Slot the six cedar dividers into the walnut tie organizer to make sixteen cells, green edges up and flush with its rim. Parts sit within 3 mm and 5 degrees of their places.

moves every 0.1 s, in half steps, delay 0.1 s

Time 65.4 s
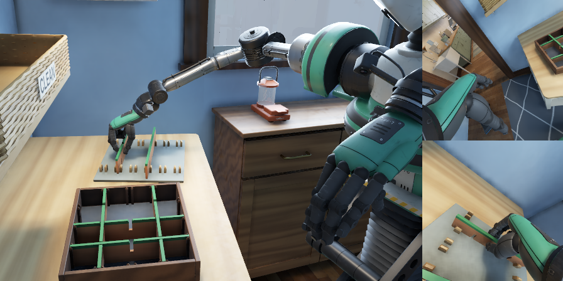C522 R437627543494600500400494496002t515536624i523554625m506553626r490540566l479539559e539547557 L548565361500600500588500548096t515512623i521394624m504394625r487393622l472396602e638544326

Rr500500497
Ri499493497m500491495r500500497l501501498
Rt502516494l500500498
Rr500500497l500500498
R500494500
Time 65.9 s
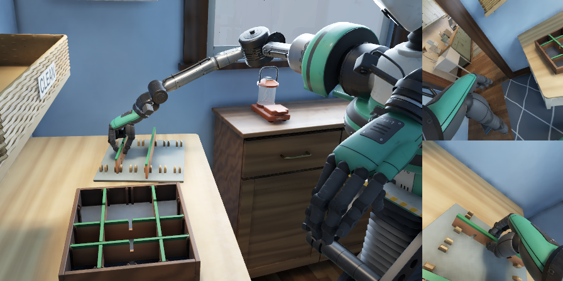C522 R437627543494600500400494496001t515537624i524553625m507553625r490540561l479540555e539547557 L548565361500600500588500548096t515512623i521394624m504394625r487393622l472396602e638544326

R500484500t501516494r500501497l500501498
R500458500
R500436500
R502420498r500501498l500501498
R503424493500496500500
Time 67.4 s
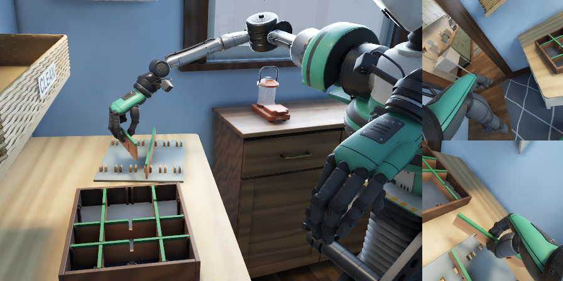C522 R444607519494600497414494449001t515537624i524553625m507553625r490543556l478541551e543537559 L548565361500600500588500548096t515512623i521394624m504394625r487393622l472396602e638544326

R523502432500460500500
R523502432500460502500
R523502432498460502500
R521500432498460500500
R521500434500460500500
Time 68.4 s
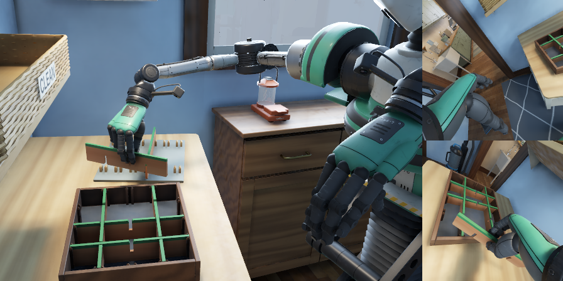C522 R456607484497600494469494405001t515537624i524553625m507553625r490543556l478541551e534554552 L548565361500600500588500548096t515512623i521394624m504394625r487393622l472396602e638544326

R521500432498462500500
R521502434500462500500i498494498m498491495
R521506434500462502500
R520510439500464502500
R516518450500470500500
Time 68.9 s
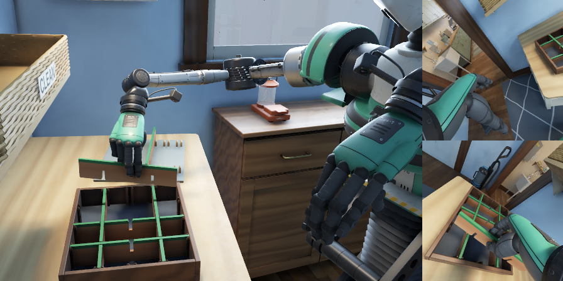C522 R461607468498600493500493400001t515537624i523554625m506553625r490543556l478541551e527565542 L548565361500600500588500548096t515512623i521394624m504394625r487393622l472396602e638544326

R513524463500478500500
R507522476500486500500
R504514489500492500500
R501506496
hold
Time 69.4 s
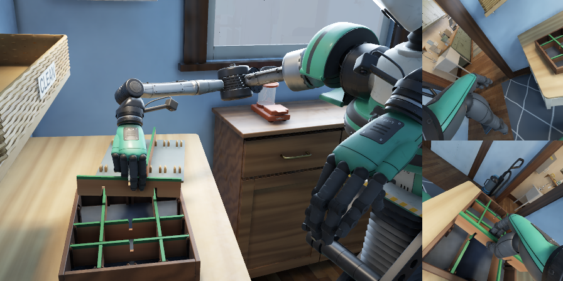C522 R463612459500600493518493402001t515537624i523554625m505552625r490543556l478541551e523570534 L548565361500600500588500548096t515512623i521394624m504394625r487393622l472396602e638544326

hold
R498506502500496498500
R495508503499490496500
R495508503499486494500
R496508501499486494500
R498506502t500515494m500492496
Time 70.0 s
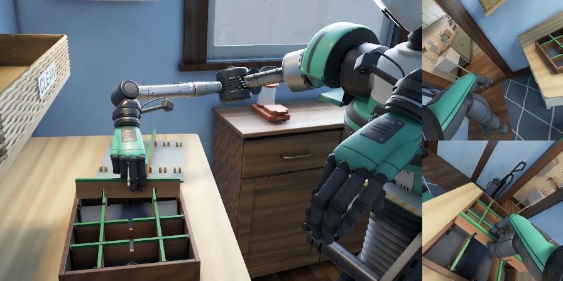C522 R463613459502600492524492403001t515537624i523554625m505552625r490543556l478541551e522571531 L548565361500600500588500548096t515512623i521394624m504394625r487393622l472396602e638544326

R500504500500496500500
R500502502
hold
hold
R500508500500502500500
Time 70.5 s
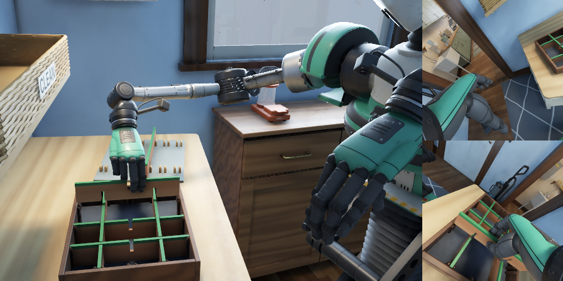C522 R463613459504600492528491404001t515537624i523554625m506553625r490543556l478541551e521572529 L549565361500600500588500548096t515512623i521394624m504394625r487393622l472396602e638544326

R502512500
R502512500
R500512500498500500500
R500514500t499515495i499493497
R500516500
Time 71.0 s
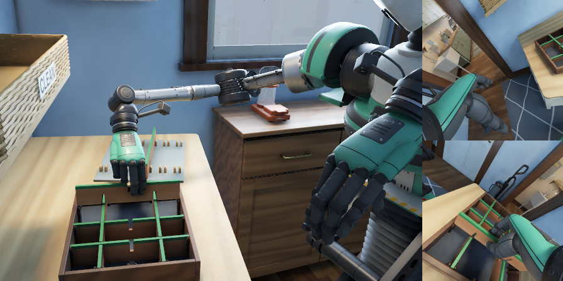C522 R463616459504600492527491404001t515537624i523554625m506553625r490543556l478541551e521572530 L548565361500600500588500548096t515512623i521394624m504394625r487393622l472396602e638544326

R500518500
R500520500e498494502
hold
hold
hold
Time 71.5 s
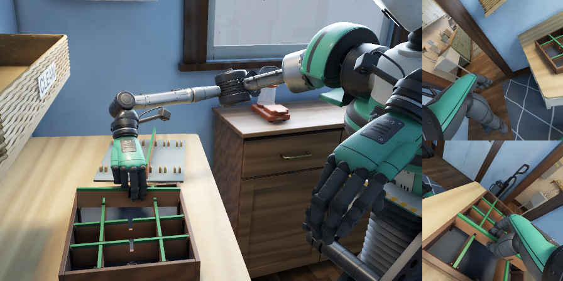C522 R463619459504600492527491404001t515537624i524554625m506552625r490543556l478541551e521573530 L549565361500600500588500548096t515512623i521394624m504394625r487393622l472396602e638544326

R500502500t500523490i498489495m500488494
Rt501528487i497487494m499486492
R500502500501500496500t501529487i497486494
R498504498505502487500
R496506499505502485500
R498510498
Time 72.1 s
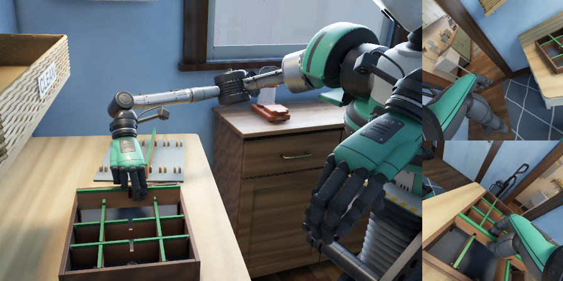C522 R463619460506600492527491404000t515537624i524553625m509552625r490543556l478541551e520573528 L548565361500600500588500548096t515512623i521394624m504394625r487393622l472396602e638544326

R500512500
R500514500
R500514500
R502514500t501529486i496488495
R500514500
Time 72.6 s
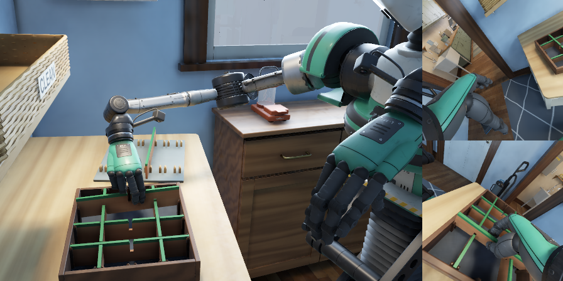C522 R463622459511599494525491404000t516537624i525553625m509552625r490543556l478541551e520574525 L548565361500600500588500548096t515512623i521394624m504394625r487393622l472396602e638544326

R500514500
R500514500
R500514500
R500514500
R500514500
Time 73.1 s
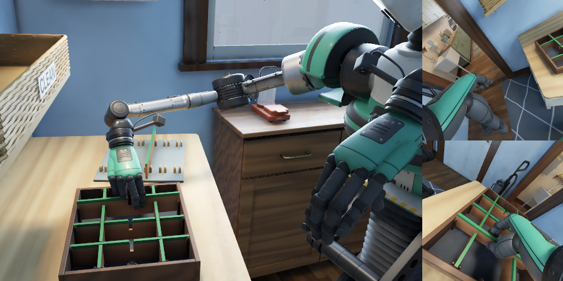C522 R463625459511599494525491404000t516538624i525553625m509552625r490543556l478541551e520575525 L548565361500600500588500548096t515512623i521394624m504394625r487393622l472396602e638544326

R500516500
R500516500
R500514500t502529486i496487494m496485492
R500510500
hold
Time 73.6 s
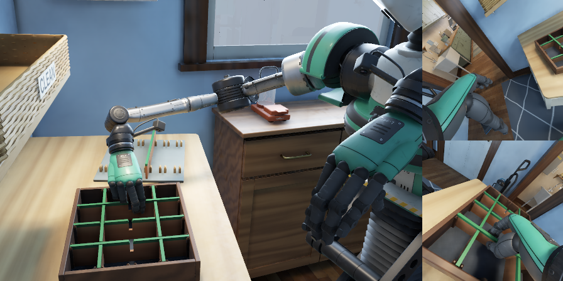C522 R463628459511599494525491404000t516538624i524553625m508552625r490543556l478541551e520576524 L548565361500600500588500548096t515512623i521394624m504394625r487393622l472396602e638544326

hold
Rt502521492i498490496m499490495
R498500500t500506498i499497499m500497499
Rt500499500i500501500m500501500
R500498500t500499500i500502500m500501500
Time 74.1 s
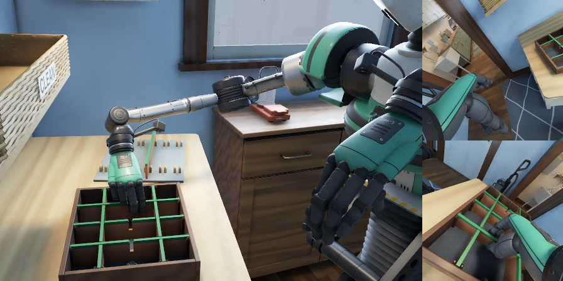C522 R463628459511599494525491404002t515537624i524554625m507553625r490543556l478541551e520576524 L549565361500600500588500548096t515512623i521394624m504394625r487393622l472396602e638544326

R500488500t500499500i500502500m500502500
R500472500t500498500i500502500m500502500
R500446500t500494500i500506500m500509500r500499502l500499501
R500428502i500506500r500498504l500499503
R500436508500504500500t500497500i500505500r500499503
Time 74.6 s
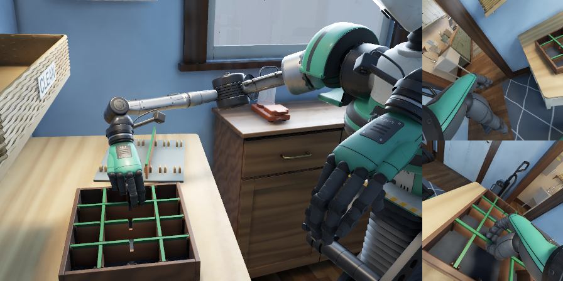C522 R463620459511599494525491404012t515532624i524559625m507559626r490542557l478541551e520574525 L548565361500600500588500548096t515512623i521394624m504394625r487393622l472396602e638544326

R499458515502508500500r500499506l501499506
R499482527502516500500l501500504
R500496539500524500500r500500504
R500502551500532500500r500500502l500500502
R499504555502536500500r500500502e536466566
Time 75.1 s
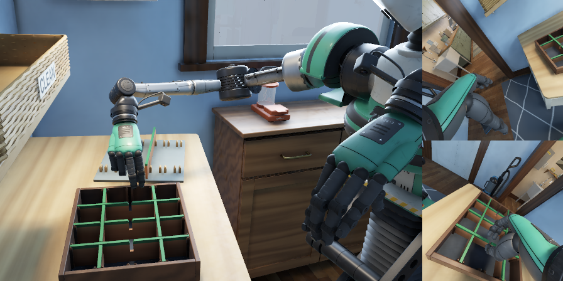C522 R462612464510599494515492401018t515530624i524563625m507563626r490541563l479540557e522570533 L548565361500600500588500548096t515512623i521394624m504394625r487393622l472396602e638544326

R498502560502536502500
R498504560502536502500
R498502560500536502500r500499501l501499501
R498502560500538500500
R498502560502538500500
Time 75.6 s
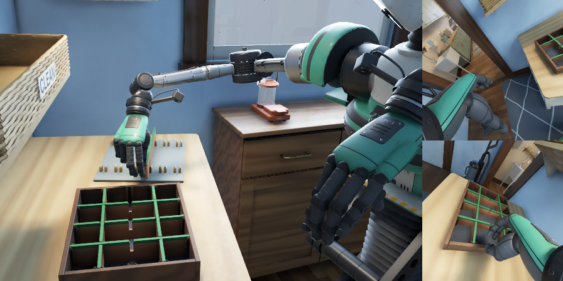C522 R462612481506600492480494402018t515530624i524563625m507563626r490540566l479539559e532561549 L548565361500600500588500548096t515512623i521394624m504394625r487393622l472396602e638544326

R500502557502538500500
R500502559502536502500
R498504560502536502500
R498504560502536502500
R498504560502538500500
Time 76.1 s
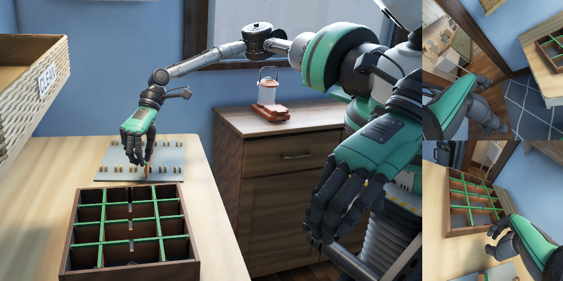C522 R461612496503600493449495414018t515530624i524563625m507563626r490540566l479539560e540543557 L549565361500600500588500548096t515512623i521394624m504394625r487393622l472396602e638544326

R498502560502538502500
R498502560502538502500
R498502560502536502500
R498502560502536500500
R498504560502538502500
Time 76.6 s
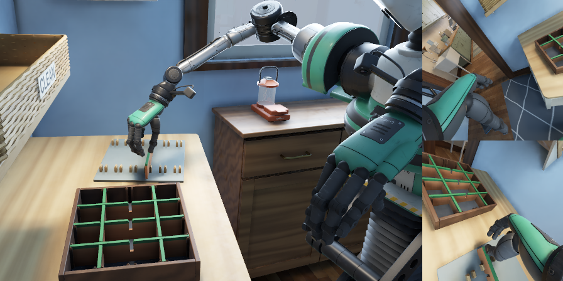C522 R460612512499600494424495436018t515530624i524563625m507563626r490540566l479539560e546529559 L549565361500600500588500548096t515512623i521394624m504394625r487393622l472396602e638544326

R498504560502538502500
R498504558502538502500
R498504560502536500500
R498506560502536500500
R498506560504538501500
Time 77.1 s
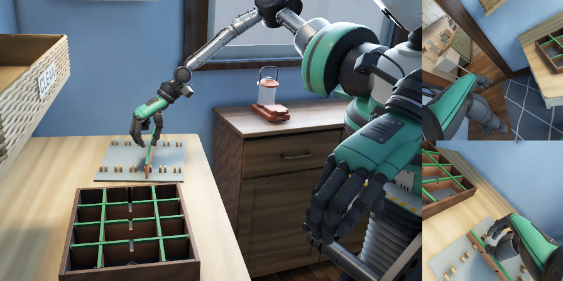C522 R460612527497600496407495464018t515530624i524563625m507563626r490540566l479539560e549518556 L549565361500600500588500548096t515512623i521394624m504394625r487393622l472396602e638544326

R497512556504536501500
R496516552502534502500
R497520544502528502500
R499520535502522500500
R500516520502512500500
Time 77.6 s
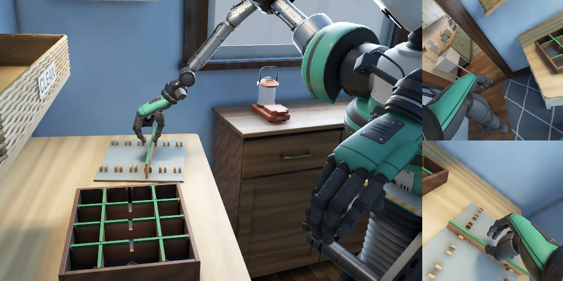C522 R459615540495600499400495492018t515530624i524563625m507563626r490540566l479539560e542508547 L548565361500600500588500548096t515512623i521394624m504394625r487393622l472396602e638544326

R500508510502506500500
hold
R500502500
hold
hold
R498514500
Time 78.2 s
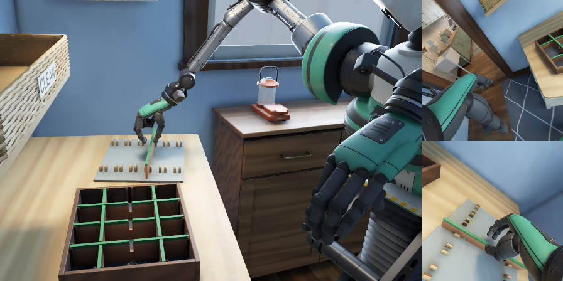C522 R459616542495600500400495497018t515530624i524563625m507563626r490540566l479539560e539507544 L549565361500600500588500548096t515512623i521394624m504394625r487393622l472396602e638544326

R496528499
R496538499
R498540498
R500536500
R500530500t500503500i500497500m500496500
